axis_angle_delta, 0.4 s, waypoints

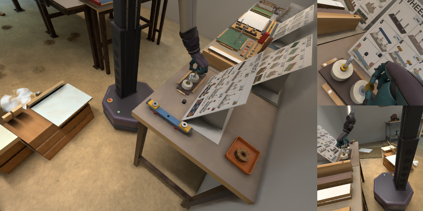R 462 101 886, 0 0 -100, 87 50 0, 6, tips 18 32 106, 18 61 108, 6 44 64, -10 42 58, -22 41 52. Base. Camera 790 -553 1412, -39 49 -78, 62 77 17

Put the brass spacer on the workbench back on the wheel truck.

position: 0.0 0.0 -0.6; rotation: 0.29 -0.95 -0.14 0.1; gripper: 0.0; thumb: 0.0 0.3 -0.1; index: 0.1 -0.5 -0.2; middle: 0.0 0.0 0.0; ring: 0.0 0.0 0.0; little: 0.0 0.0 0.0
base: 0.0 0.0 0.0
